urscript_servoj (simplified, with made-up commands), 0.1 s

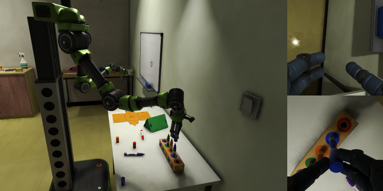R joints 36 33 74 36 -99 107, 586 -524 940, -5 -5 -100, -71 -70 7, 8, tips 0 -14 144, 12 10 146, -12 11 147. L joints 36 -10 126 23 -52 137, 478 470 981, 41 35 -84, 90 -2 43, 29, tips 0 24 145, 12 -22 146, -12 -22 146. Torso joints 654. Base. Camera 209 -1281 1458, 23 91 -34, 97 -24 3
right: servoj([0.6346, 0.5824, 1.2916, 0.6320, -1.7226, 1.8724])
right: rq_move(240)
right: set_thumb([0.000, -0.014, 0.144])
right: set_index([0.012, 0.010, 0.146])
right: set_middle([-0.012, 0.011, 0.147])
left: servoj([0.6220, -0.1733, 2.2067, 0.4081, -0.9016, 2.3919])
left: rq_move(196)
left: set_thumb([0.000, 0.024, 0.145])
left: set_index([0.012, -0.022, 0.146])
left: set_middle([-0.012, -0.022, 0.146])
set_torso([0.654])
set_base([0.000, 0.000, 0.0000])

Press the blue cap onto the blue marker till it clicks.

right: servoj([0.6343, 0.5834, 1.2909, 0.6285, -1.7222, 1.8715])
right: rq_move(255)
right: set_thumb([0.000, 0.004, 0.136])
right: set_index([0.012, -0.004, 0.139])
right: set_middle([-0.012, -0.008, 0.138])
left: set_thumb([0.000, 0.024, 0.146])
left: set_index([0.012, -0.023, 0.147])
left: set_middle([-0.012, -0.023, 0.147])
